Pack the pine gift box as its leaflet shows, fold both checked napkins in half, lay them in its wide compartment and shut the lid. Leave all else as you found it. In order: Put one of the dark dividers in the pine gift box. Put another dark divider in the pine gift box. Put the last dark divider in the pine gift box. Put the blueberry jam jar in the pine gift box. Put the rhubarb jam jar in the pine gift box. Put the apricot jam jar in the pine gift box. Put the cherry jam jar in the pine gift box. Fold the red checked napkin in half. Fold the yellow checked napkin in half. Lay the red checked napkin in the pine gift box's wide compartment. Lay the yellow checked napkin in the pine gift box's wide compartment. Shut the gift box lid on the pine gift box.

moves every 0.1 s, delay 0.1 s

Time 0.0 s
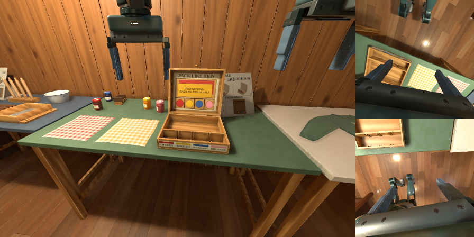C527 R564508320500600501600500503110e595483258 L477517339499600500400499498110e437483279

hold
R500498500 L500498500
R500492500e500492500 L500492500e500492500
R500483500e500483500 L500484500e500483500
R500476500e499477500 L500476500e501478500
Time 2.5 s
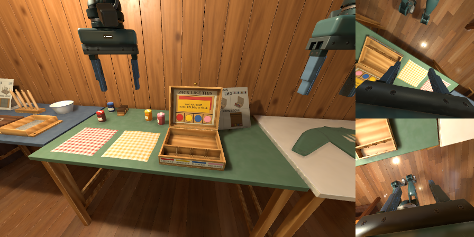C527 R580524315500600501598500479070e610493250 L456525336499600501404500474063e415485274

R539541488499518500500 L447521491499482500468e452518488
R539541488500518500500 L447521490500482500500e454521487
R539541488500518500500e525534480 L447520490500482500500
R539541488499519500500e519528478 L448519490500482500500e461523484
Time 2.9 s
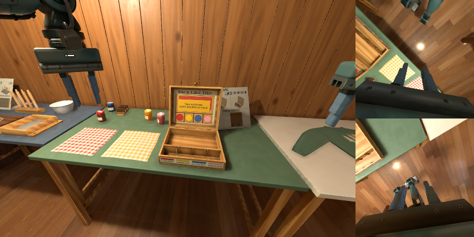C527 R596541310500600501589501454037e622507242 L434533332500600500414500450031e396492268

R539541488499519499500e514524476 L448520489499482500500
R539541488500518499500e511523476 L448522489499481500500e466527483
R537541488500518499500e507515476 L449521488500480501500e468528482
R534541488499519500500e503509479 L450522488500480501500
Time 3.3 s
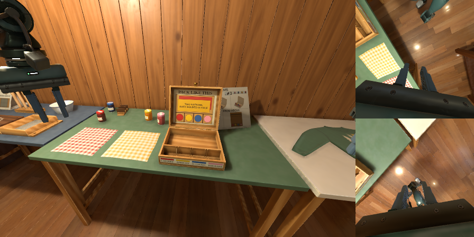C527 R610556306500600501576501434036e626515235 L415541328500600500428500431031e385501263

R524539491499520500500 L451524488499481500500e474531482
R511536494500520499500 L453525488499481500500e477531482
R490530499500520499500 L455525488500480501500e480529481
R471525503500520499500 L456526487500480501500e482532482
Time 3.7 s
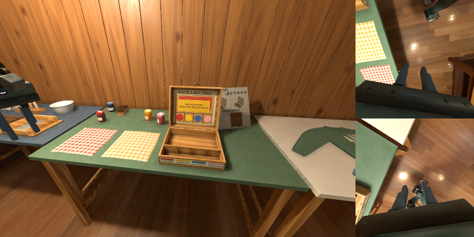C527 R618572303500600500554500416036e627518228 L395551324500600500450500413031e373513255

R456519508499518500500 L457526487500481500500
R448514510499517500500 L457526487500481500500
R447511510500516500500e500502530 L460524487500481501500
R449509510500515500500e491483532 L463523486500481501500
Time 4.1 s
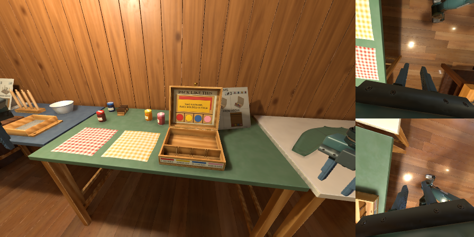C527 R597580307500600500528500404036e628520239 L375562318500600500480500402031e365528246

R448509511500515500500e482467536 L463523485499481500500
R446509512500515500500 L462525484499481500500
R452508510501513501500 L462524482500481500500
R462507508501510501500 L463523479500481500500
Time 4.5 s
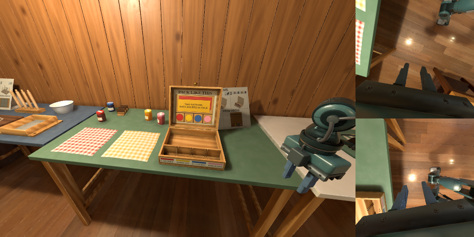C527 R578584311501600499510499401036e622509251 L361571312500600500504500400031e364535241

R478504504500507501500 L465520477500480500500
R491501502 L465519477500480501500
L466519476500480501500
L467517474500481500500
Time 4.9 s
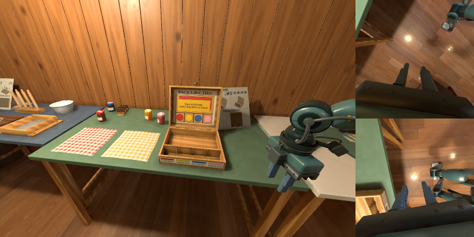C527 R570585312500600499502499400036e615503259 L344581302500600500536500407031e362547232

L468515471499481500500e501512482
L470513469499480501500e502511482
L471512467500480501500
L471511467500481500500
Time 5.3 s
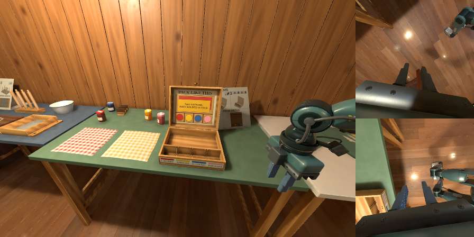C527 R570585312500600500502500400036e615503259 L331586289500600500561500421031e363553224

L473509464500481500500
L476506462499480500500e504507482
L478503460499480501500e504501479
L478502459499480501500e504495478
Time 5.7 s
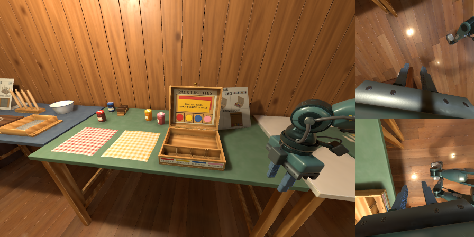C527 R570585312500600500502500400036e616503259 L320589274501600500581500441031e365556217

L480500459500481501500e505494477
L482498460500482500500e506494479
L486496461500483500500e505491480
L489494461500483500500e506490479
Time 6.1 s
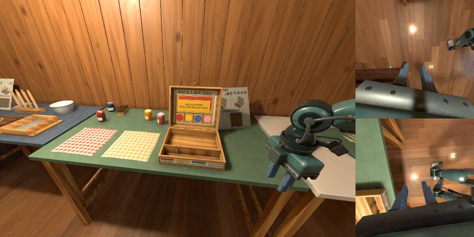C527 R570585312500600500502500400036e616503259 L313589257501600501593500464031e367553208

L490493461499484500500e507489480
L490492463500484500500e506485482
L491493468500486501500e506487484
L493494472500488501500e505488487
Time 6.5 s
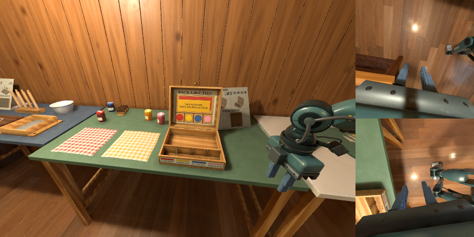C527 R570585312500600500502500400036e616503259 L309586242500600501599500486031e369548200

L496497483499493500500e503491493
hold
hold
L500500501500500500500
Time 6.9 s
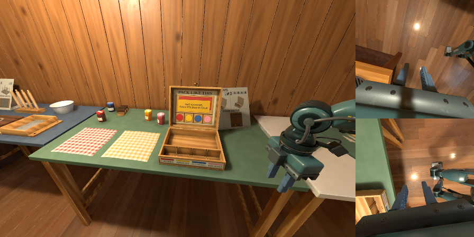C527 R570585312500600500502500400036e615503259 L307585238500600500600500492031e370546198

L500500500
B500501499
B500502497
B500505494
B500507491
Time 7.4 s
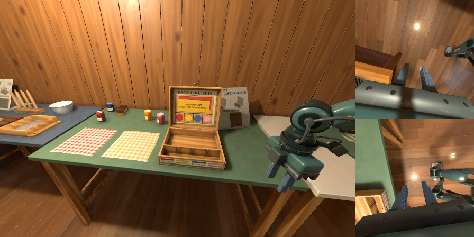C527 R570585312500600500502500400036e615503259 L307585238500600500600500492031e370546198

B500509489
B499511486
B499514483
B500516481
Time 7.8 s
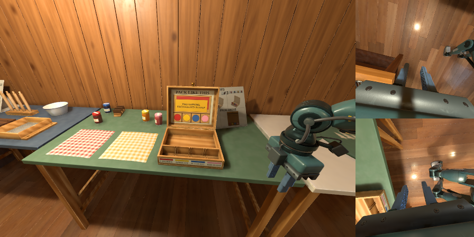C527 R570585312500600500502500400036e615503259 L307585238500600500600500492031e370546198

B500517479
B500519476
B499521473
B500524471
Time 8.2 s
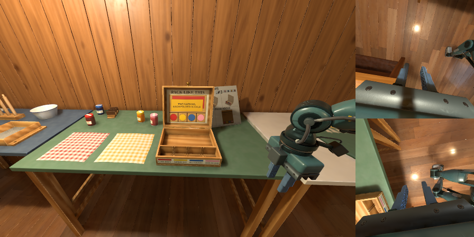C527 R570585312500600500502500400036e615504259 L307585238500600500600500492031e370546198

B500525469
B500527466
B499528464
B499530462
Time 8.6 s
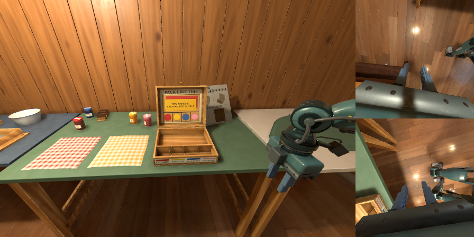C527 R570585312500600500502500400036e615504259 L307585238500600500600500492031e370546198

B500532461
B500533459
B500535457
B500536455
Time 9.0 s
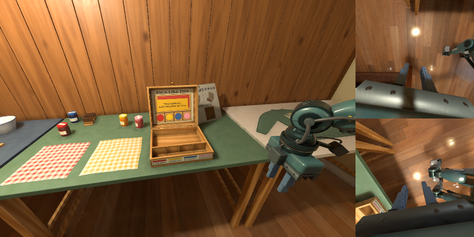C527 R570585312500600500502500400036e617504261 L307585238500600500600500492031e372546196

B500537454
B500538453
B500539452
B501540450
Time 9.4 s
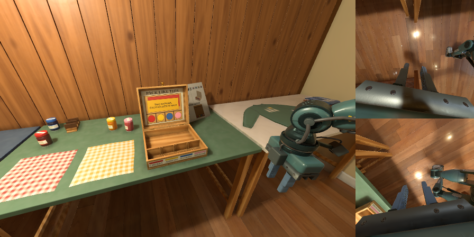C527 R570585312500600500502500400036e617504261 L307585238500600500600500492031e372546196

B501540449
B500541449
B500541448
B500542447
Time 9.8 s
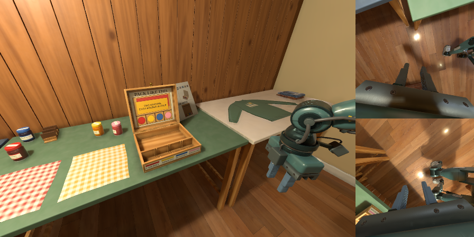C527 R570585312500600500502500400036e616504259 L307585238500600500600500492031e370546198

B500542447
B500543447
B501543447
B501543447
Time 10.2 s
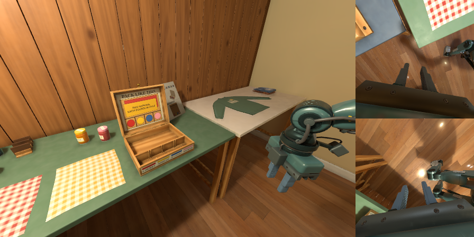C527 R570585313500600500502500400036e616504259 L307585238500600500600500492031e370546199

B500542447
B500542447
B500542447
B500542449
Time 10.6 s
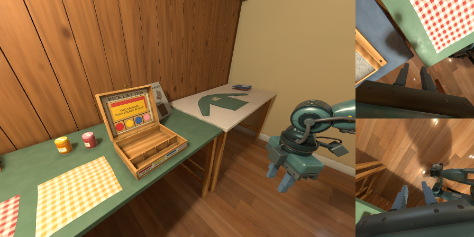C527 R570585312500600500502500400036e616504259 L307585238500600500600500492031e370546198

B500541449
B501540450
B501539451
B500538453
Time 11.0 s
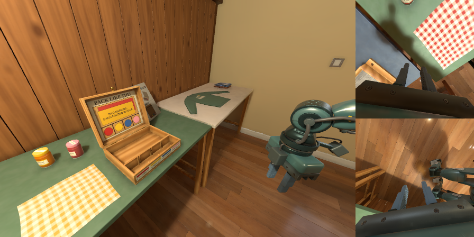C527 R570585312500600500502500400036e617504261 L307585238500600500600500492031e372546196

B500537454
B500536455
B500535456
B500534458
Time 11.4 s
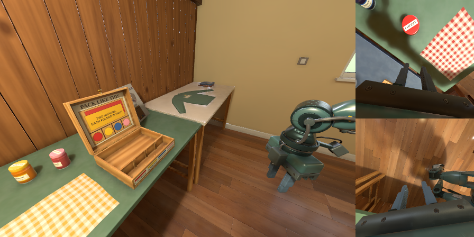C527 R570585312500600500502500400036e617504261 L307586238500600500600500492031e372546196

B500532460
B500531461
B499529463
B499528466
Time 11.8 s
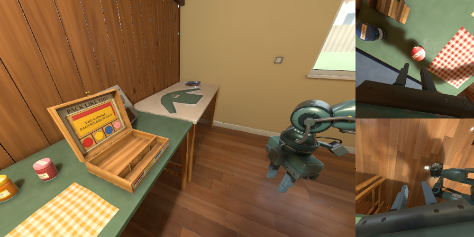C527 R570585312500600500502500400036e616504259 L307585238500600500600500492031e370546198

B500526468
B500524470
B500522472
B499520475
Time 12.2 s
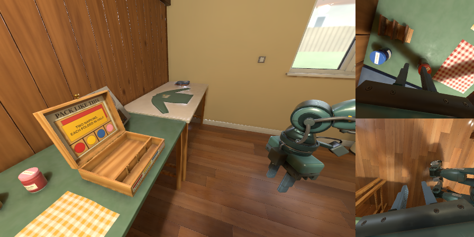C527 R570585312500600500502500400036e616504260 L307586238500600500600500492031e371546197

B500518477
B500516480
B500514482
B499512485
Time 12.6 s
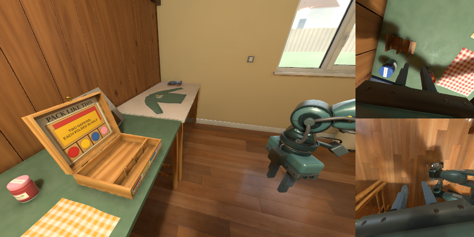C527 R570585312500600500502500400036e616503259 L307585238500600500600500492031e370546198

B499510487
B500508490
B500506493
B500504496
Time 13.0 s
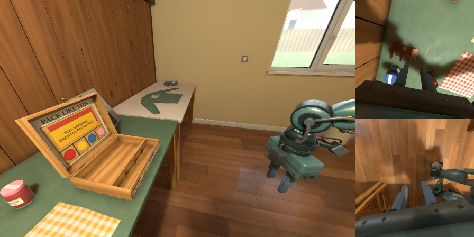C527 R570585312500600500502500400036e616503259 L307586238500600500600500492031e370546198

hold
hold
hold
L500510499
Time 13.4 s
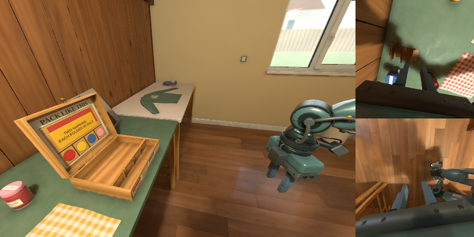C527 R570585312500600500502500400036e615503259 L307585238500600500600500492031e370546198

L499521497
L498532496500499500500
L498536496
L498532496
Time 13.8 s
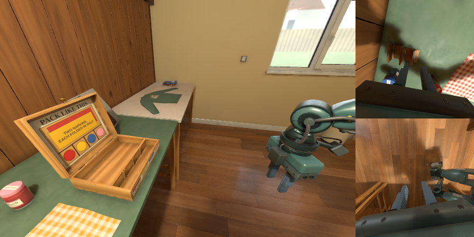C527 R570585312500600500502500400036e615503259 L307597237500600500600500493031e371548197

L499523497e501510499
L500512498e501507499
L500505500
hold
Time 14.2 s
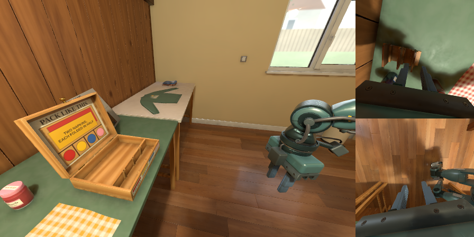C527 R570585312500600500502500400036e616504259 L306604236500600500600500493031e371551196

hold
L499508499
L498517498
L497523498
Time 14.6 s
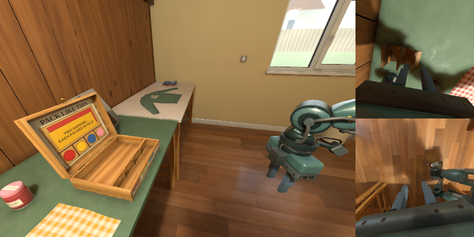C527 R570585312500600500502500400036e615504259 L306607235500600500600500493031e371551197

L498524499
L499522500
L500517501
L500509500
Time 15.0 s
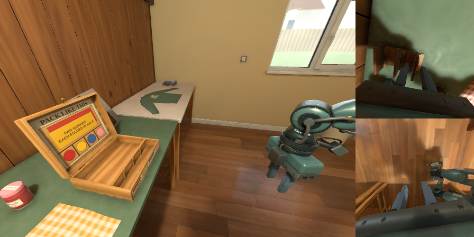C527 R570585312500600500502500400036e616504259 L306616235500600500600500493031e371553198

L500503500
hold
L500500500500500500470
hold
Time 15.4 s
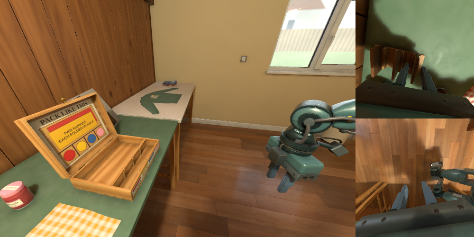C527 R570585312500600500502500400036e616504259 L306617235500600500600500493028e371553198

hold
hold
hold
hold
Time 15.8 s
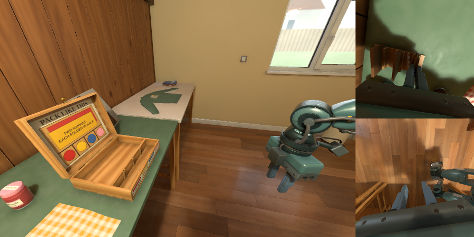C527 R570585312500600500502500400036e616504259 L306617235500600500600500493005e371553198

hold
hold
L501488501
L505476504500502500500e502497495
L519473514500507500500e505498490
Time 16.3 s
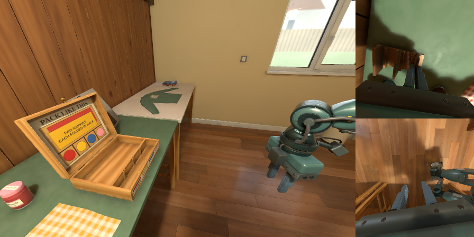C527 R570585312500600500502500400036e616503259 L306612236500600500600500492005e371552197

L533478526499512500500
L541485532499515500500
L544491534499516500500
L545495535499516499500e501501498
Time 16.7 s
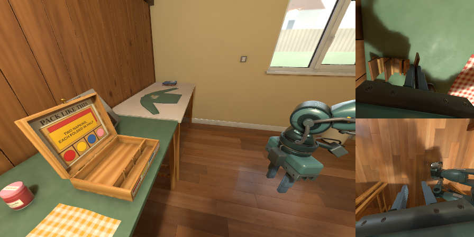C527 R570586312500600500502500400036e615504259 L322605247499600499596501473005e373551192

L546496536499516499500e499503502
L546497536499516499500e497502505
L545496536499516500500
L545496535499516500500
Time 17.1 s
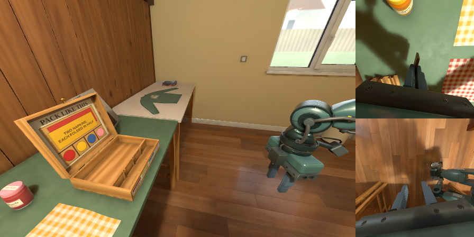C527 R570585312500600500502500400036e615503259 L338604260498600497589500454005e373551193

L545495535499516500500
L545496535499516500500e489499523
L544495536499516500500
L544495536499516500500
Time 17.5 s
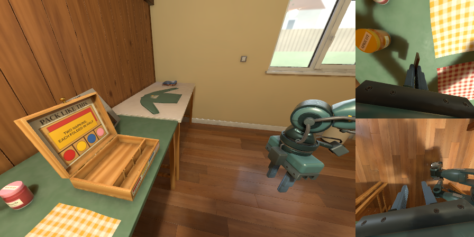C527 R570585312500600500502500400036e616503259 L360601276496600496574500433005e368549203

L544495535499516500500
L544496535500516501500
L544496535500516501500
L545496535500516501500
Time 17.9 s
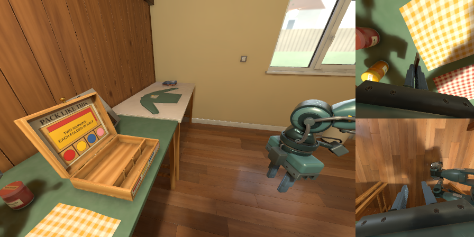C527 R570585312500600500502500400036e615503259 L378599291494600496556500417005e363546219

L544497535499516500500
L544498535499517500500
L544498536500517501500
L544497536500516501500e508492556
